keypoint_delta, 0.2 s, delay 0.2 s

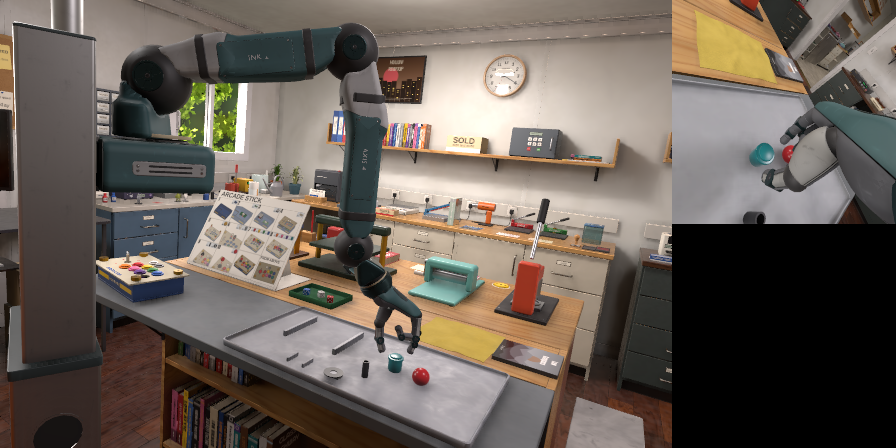R 161 389 861, -1 100 0, 100 0 9, 29, tips 15 17 124, 15 77 125, 6 44 75. Base. Camera 452, 1 16 99, 100 -9 0

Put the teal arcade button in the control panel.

R503515496510499534497498520t500505500i500495500m500500500 B500500500
